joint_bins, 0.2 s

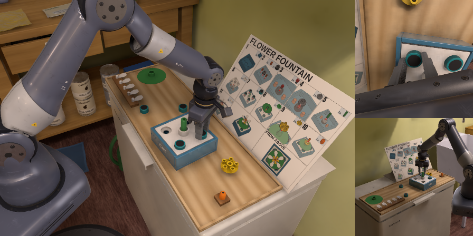R joints 31 50 79 0 52 58, 489 -262 83, -1 0 -100, -100 -1 1, 33. Torso joints 508. Base. Camera -121 -560 746, 63 40 -67, 54 -84 0

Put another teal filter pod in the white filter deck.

128 128 127 128 128 128 111 128 128 128 128
